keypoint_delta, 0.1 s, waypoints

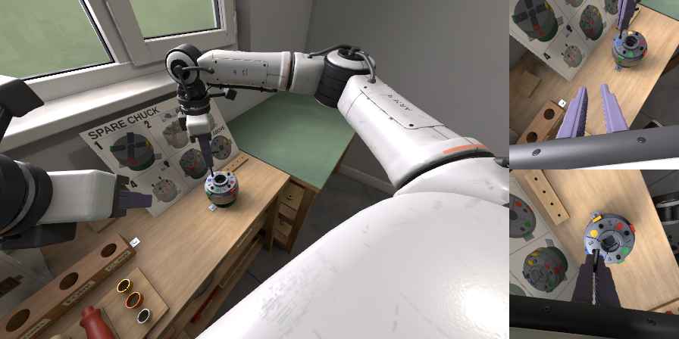R -139 352 380, -2 100 -1, 24 -1 -97, 5. L -218 264 178, -4 84 54, 100 0 7, 23. Base. Camera 505, 0 71 70, 100 0 0

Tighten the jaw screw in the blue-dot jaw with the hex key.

R499494500494500490510500509 L500499500500499500501500500 B500500500
